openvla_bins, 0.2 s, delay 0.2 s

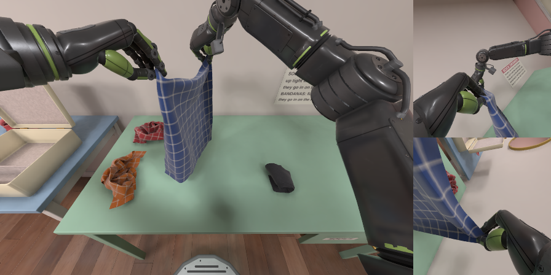R 3 -278 501, 23 15 96, -94 -21 26, 0, tips 15 42 124, 22 50 125, 7 49 126, -12 47 121, -27 49 109. L -98 -125 277, 47 19 86, -42 91 3, 0, tips 12 -50 120, 17 -57 126, 4 -55 126, -12 -49 122, -27 -51 109. Base. Head 0 42. Camera 734, 0 -74 -67

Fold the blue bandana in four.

125 122 128 137 128 127 0 128 128 128 128 128 128 128 128 128 128 128 128 128 128 128 124 129 132 128 119 127 0 128 128 128 128 128 128 128 128 128 128 128 128 128 128 128 128 128 128 128 128
